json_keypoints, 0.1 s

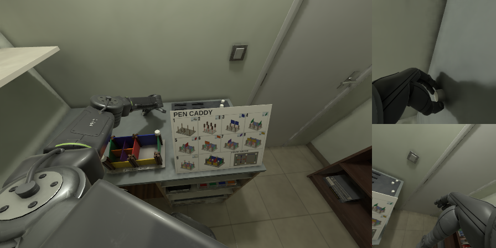R 525 -265 485, 0 0 -100, 100 0 0, 81, tips 13 -11 103, 18 89 104, 3 90 105, -10 90 102, -24 88 86. L 579 527 16, -36 50 -79, -81 -59 0, 23, tips 12 -19 105, 20 -55 106, 5 -54 105, -9 -36 47, -18 -35 43. Base. Head 23 49. Camera 126 31 597, 61 26 -75, 39 -92 0
{"right": {"points": [525.7, -265.4, 605.4, 475.2, -265.4, 485.6, 575.8, -265.5, 485.3], "thumb": [12.6, -10.5, 103.2], "index": [17.7, 89.0, 104.3], "middle": [3.4, 89.6, 105.3], "ring": [-10.5, 89.9, 102.2], "little": [-23.6, 87.9, 85.7]}, "left": {"points": [622.0, 467.8, 111.1, 561.1, 514.6, 16.4, 596.0, 540.1, 16.5], "thumb": [11.5, -18.9, 104.8], "index": [19.6, -55.1, 105.8], "middle": [4.7, -54.2, 104.8], "ring": [-8.9, -35.8, 46.8], "little": [-18.4, -35.0, 42.5]}, "base": [0.0, 0.0, 0.000], "head": [0.400, 0.850]}

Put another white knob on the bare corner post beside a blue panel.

{"right": {"points": [525.7, -265.3, 605.5, 475.3, -265.5, 485.5, 575.9, -265.5, 485.4], "thumb": [12.5, -10.3, 103.3], "index": [17.8, 89.0, 104.3], "middle": [3.3, 89.6, 105.3], "ring": [-10.6, 89.9, 102.2]}, "left": {"points": [622.0, 467.7, 111.1, 555.1, 510.2, 16.4, 602.0, 544.4, 16.4], "thumb": [12.6, -11.9, 103.8], "index": [19.6, -68.1, 104.8], "middle": [4.7, -64.2, 104.8], "ring": [-8.9, -33.8, 49.8], "little": [-17.9, -34.6, 42.8]}, "base": [-0.1, 0.0, 0.000]}
